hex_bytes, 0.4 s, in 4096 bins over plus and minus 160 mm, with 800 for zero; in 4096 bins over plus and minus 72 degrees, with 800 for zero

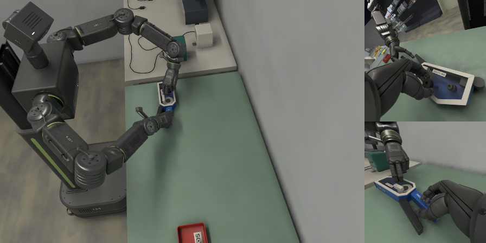R -150 1035 804, -18 77 61, 94 -6 35, 22, tips 13 22 105, 20 57 105, 5 57 105, -8 33 56, -18 33 50. L -125 1028 954, 1 100 1, 39 -1 92, 23, tips 13 -21 105, 21 -57 105, 5 -57 105, -8 -36 47, -19 -35 43. Base. Camera 1080, -5 80 60, 100 6 0

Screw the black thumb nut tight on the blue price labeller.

8067FE802800800800AF88008008008008008007FB8118018008008008008008008028098017F980B35D8C97FE8368017FF7CC8008007C47FF80281785280381A828800800800
